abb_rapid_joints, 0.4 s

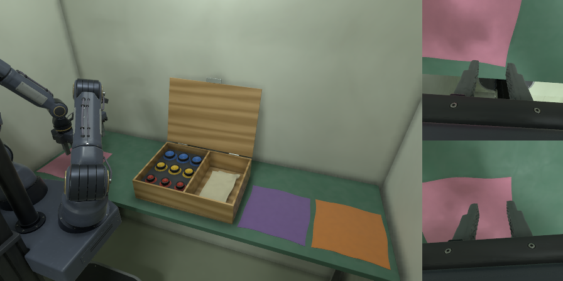R joints -40 71 -3 52 -14 70 45, 514 159 128, 0 -1 -100, 1 -100 1, 38. L joints -27 21 -17 129 -22 37 30, 331 160 127, 0 -1 -100, 1 -100 1, 38. Torso joints 512. Base. Camera -416 -776 846, 79 29 -54, 34 -94 0
T_ROB_R: MoveAbsJ [-39.8,71.0,-2.6,52.3,-14.3,70.2,44.7], vmax, fine, tool0;
T_ROB_R: g_MoveTo 38.2;
T_ROB_L: MoveAbsJ [-27.3,21.3,-16.9,129.0,-22.5,36.6,30.5], vmax, fine, tool0;
T_ROB_L: g_MoveTo 37.5;
Set_torso [512.5];
Set_base [0.0,0.0,0.0];

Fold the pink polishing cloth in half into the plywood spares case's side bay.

T_ROB_R: MoveAbsJ [-43.8,84.8,-2.0,36.3,-13.2,73.2,48.5], vmax, fine, tool0;
T_ROB_L: MoveAbsJ [-14.6,24.2,-22.1,132.9,-27.5,25.0,19.8], vmax, fine, tool0;
Set_base [0.0,0.1,0.0];
